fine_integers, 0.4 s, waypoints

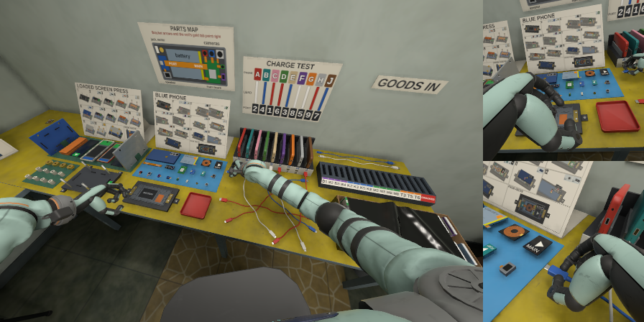R 586 -28 835, 11 56 -82, 98 -19 0, 3, tips 16 28 90, 15 48 92, 5 38 53. L 375 290 1014, 2 -57 -82, -100 -4 0, 14, tips 14 -21 90, 14 -58 92, 5 -36 62. Base. Head -8 44. Camera 102 -10 1446, 67 -10 -74, -14 -99 1
58612,-2822,83486,-20620,-17089,-6529,279,1589,2757,9034,1528,4833,9168,530,3759,5254,37468,29017,101378,19142,-18355,6012,1350,1423,-2098,9034,1414,-5799,9173,545,-3618,6247,0,0,0,-1405,7753

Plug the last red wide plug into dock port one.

59080,2954,93093,-18532,-15366,-9139,0,1654,3514,8695,1727,4050,8762,532,3761,5244,37450,29004,101388,19149,-18359,6001,1478,1429,-2103,9034,1396,-5830,9182,547,-3619,6258,-1,5,3,-1401,7752
